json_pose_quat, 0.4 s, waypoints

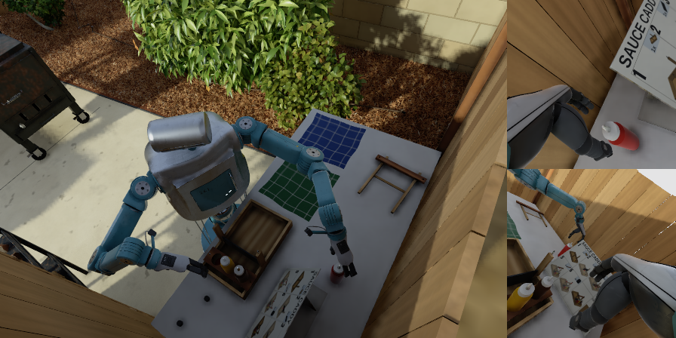R 460 -222 323, 18 18 -97, 69 68 26, 81, tips 15 -1 124, 21 95 125, 4 94 125. L 695 233 198, 0 0 -100, -99 12 0, 73, tips 15 -3 124, 21 -91 126, 4 -91 125. Base. Camera 915 -85 1330, -55 21 -81, 53 84 -15
{"right": {"position": [0.460, -0.222, 0.323], "rotation": [0.049, 0.381, 0.915, 0.121], "gripper": 0.081, "thumb": [0.015, -0.001, 0.124], "index": [0.021, 0.095, 0.125], "middle": [0.004, 0.094, 0.125]}, "left": {"position": [0.695, 0.233, 0.198], "rotation": [0.001, -0.665, 0.747, 0.002], "gripper": 0.073, "thumb": [0.015, -0.003, 0.124], "index": [0.021, -0.091, 0.126], "middle": [0.004, -0.091, 0.125]}, "base": [0.000, 0.000, 0.000]}

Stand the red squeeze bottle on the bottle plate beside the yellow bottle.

{"right": {"thumb": [0.015, -0.002, 0.124]}, "left": {"position": [0.696, 0.232, 0.112], "gripper": 0.074}}
